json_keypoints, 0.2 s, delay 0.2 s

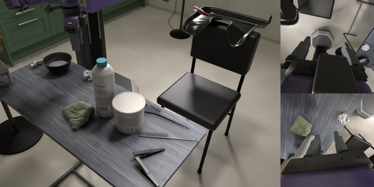R 421 -505 959, 0 1 -100, -61 80 0, 40. L 530 -18 1045, 0 0 -100, 0 -100 0, 94. Camera 1165 -1053 1430, -48 61 -62, 78 62 1
{"right": {"points": [421.0, -505.3, 1079.2, 439.5, -528.6, 959.1, 402.8, -480.4, 959.4]}, "left": {"points": [529.6, -17.5, 1165.2, 529.6, -74.6, 1045.2, 529.7, 39.4, 1045.2]}}

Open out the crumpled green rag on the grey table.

{"right": {"points": [437.4, -571.6, 1056.0, 465.7, -581.2, 935.9, 408.4, -561.8, 936.1]}, "left": {"points": [529.5, -17.3, 1165.3, 529.5, -74.3, 1045.3, 529.6, 39.7, 1045.3]}}
